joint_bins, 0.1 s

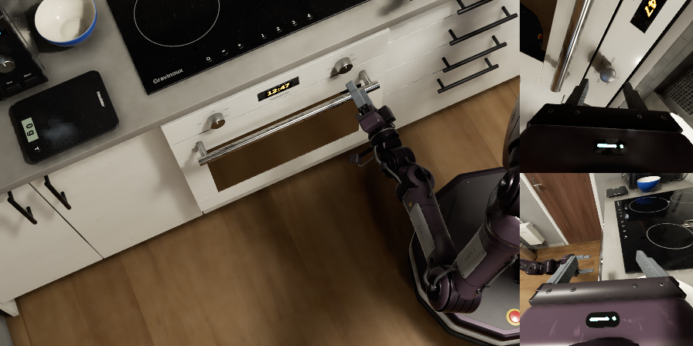R joints -6 129 -40 127 38 21 -84, 457 -264 1022, 61 70 -37, 73 -68 -8, 110. L joints 13 29 -66 94 20 9 -37, 484 -69 812, 71 -71 0, 30 30 91, 65. Torso joints 685. Camera 230 803 2500, 22 -32 -92, -93 -36 -9

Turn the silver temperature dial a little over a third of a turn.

128 128 128 128 128 128 128 255 129 127 128 127 128 128 128 150 128
